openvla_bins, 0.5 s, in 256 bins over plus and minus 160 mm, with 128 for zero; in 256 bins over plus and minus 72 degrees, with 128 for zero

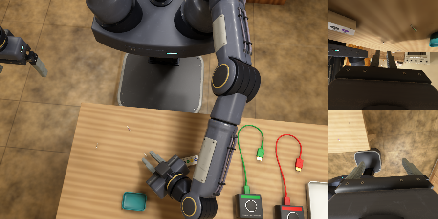R -373 -103 720, 0 35 94, -99 -9 4, 110. L -44 147 830, -57 -38 72, -73 64 -24, 20. Camera 1672, 0 -35 -94

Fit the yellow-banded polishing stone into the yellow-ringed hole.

128 128 128 128 128 128 255 126 128 135 129 128 128 46
